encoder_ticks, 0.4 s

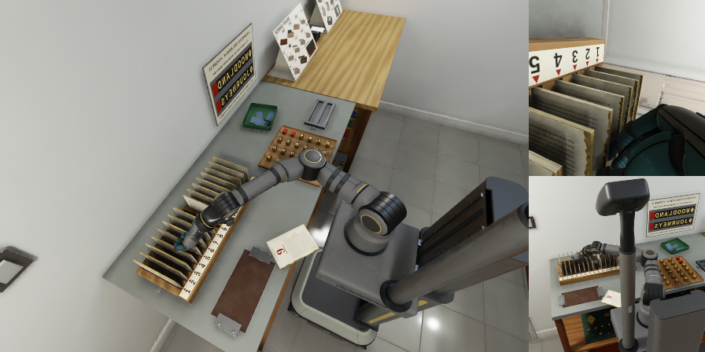R joints 25 88 95 89 72 -39 139, 605 295 122, 76 5 -64, -9 100 -3, 6, tips 13 30 104, 18 50 105, 4 48 105. Torso joints 576. Base. Camera 204 451 887, 28 -52 -81, -90 -43 -4
2335,3048,3125,3055,2872,1599,3627,6,13,30,104,18,50,105,4,48,105,576,0,0,2048

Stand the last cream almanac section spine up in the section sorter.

2327,2942,3152,3185,2949,1442,3590,21,13,22,104,18,56,106,4,56,105,577,0,0,2048
